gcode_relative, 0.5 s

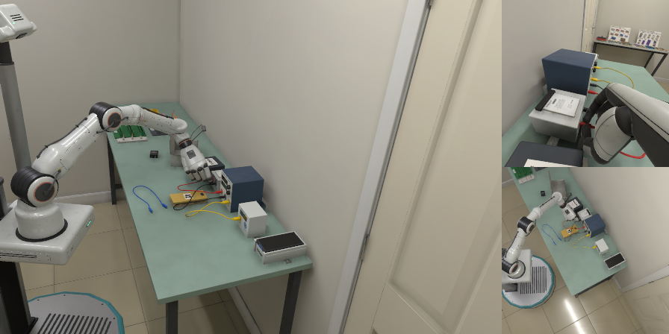R 624 489 39, 43 15 -89, 33 -94 0, 0, tips 21 54 154, 26 78 157, 9 64 89, -14 60 80, -30 53 77. Base. Camera 762 -1201 962, 3 90 -44, 100 1 9

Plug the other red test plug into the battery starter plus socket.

G91 G1 X-9.5 Y-5.5 Z0.1 A0.0 B0.3 C2.7 S0.0
M100 (thumb) -7.1 -23.3 11.9
M100 (index) -5.1 24.2 14.6
M100 (little) -1.1 0.1 0.9
M100 (base) 0.3 0.3 0.0
